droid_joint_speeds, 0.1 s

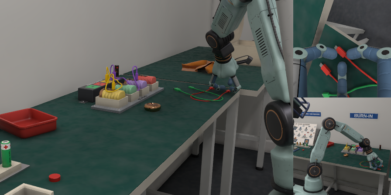R joints 53 8 111 -24 31 -116, 268 -464 17, -6 -54 -84, 7 84 -54, 21, tips 0 -19 132, 15 9 132, -16 10 131. Torso joints 27. Base. Camera -85 1070 381, 40 -88 -26, -91 -42 3

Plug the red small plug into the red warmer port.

[-0.05, 0.10, -0.02, -0.14, 0.01, 0.28, 0.94, 0.000, 0.050, -0.039, -0.081, -0.047, -0.071, 0.081, -0.036, -0.061, 0.000, 0.000, 0.000, 0.00]
